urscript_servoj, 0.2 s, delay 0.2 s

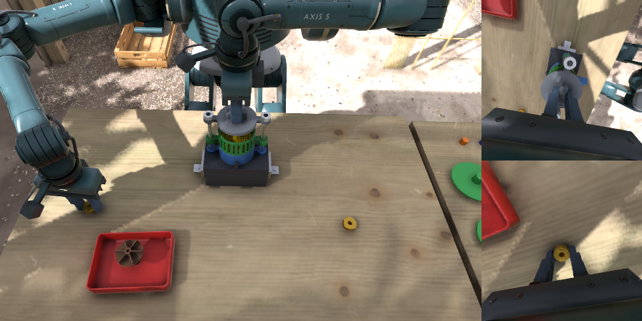R joints 94 54 -99 90 -88 85 -140, 503 -314 18, 0 -1 -100, -9 -100 1, 28. L joints 117 16 -92 95 117 -94 -11, 393 6 200, -1 0 -100, -100 1 1, 13. Torso joints 267. Base. Camera 822 7 640, -58 1 -81, -1 100 2
servoj([1.6414, 0.9482, -1.7230, 1.5687, -1.5370, 1.4758, -2.4358]) # right
rq_move(189) # right
servoj([2.0409, 0.2782, -1.5975, 1.6500, 2.0371, -1.6416, -0.1977]) # left
rq_move(225) # left
set_torso([0.267])
set_base([0.000, 0.000, 0.0000])

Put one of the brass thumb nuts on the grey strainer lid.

rq_move(213) # right
servoj([2.0194, 0.2824, -1.6085, 1.6714, 2.0155, -1.6201, -0.1882]) # left
rq_move(237) # left
